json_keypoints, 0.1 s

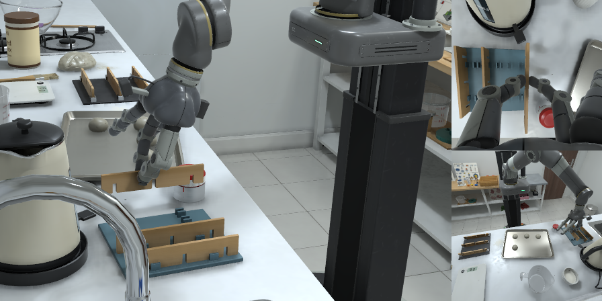R 660 378 104, 35 -8 -93, -2 -100 7, 1, tips 0 -12 176, 30 125 157, 0 11 177, -30 125 157. Camera 1006 1550 643, -36 -85 -38, -93 38 4
{"arm": {"points": [618.2, 387.5, 216.2, 660.0, 388.6, 103.3, 659.6, 368.1, 104.8], "thumb": [0.0, -12.5, 175.9], "index": [30.3, 125.1, 156.5], "middle": [0.0, 11.4, 177.1], "ring": [-30.3, 125.1, 156.5]}}

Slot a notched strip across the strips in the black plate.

{"arm": {"points": [612.2, 345.3, 235.6, 653.4, 345.7, 122.5, 652.9, 325.8, 124.0], "thumb": [0.0, -1.4, 171.2], "index": [30.3, 125.2, 156.4], "middle": [0.0, -0.9, 172.0], "ring": [-30.3, 125.2, 156.4]}}
